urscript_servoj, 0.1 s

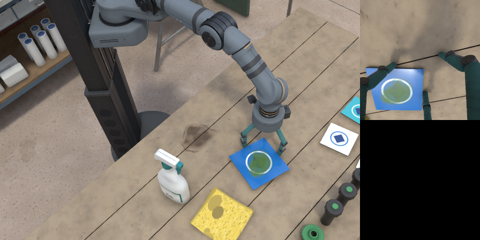R joints 20 23 81 47 -16 61 -44, 565 -394 1, 0 0 -100, 28 96 0, 128. Torso joints 907. Base. Camera 403 -1087 1190, -10 56 -83, 99 2 -10
servoj([0.3541, 0.4058, 1.4203, 0.8157, -0.2852, 1.0654, -0.7634])
rq_move(0)
set_torso([0.907])
set_base([0.000, 0.000, 0.0000])

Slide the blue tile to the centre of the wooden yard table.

servoj([0.3200, 0.4363, 1.3667, 0.8749, -0.2832, 1.0580, -0.7573])
rq_move(56)
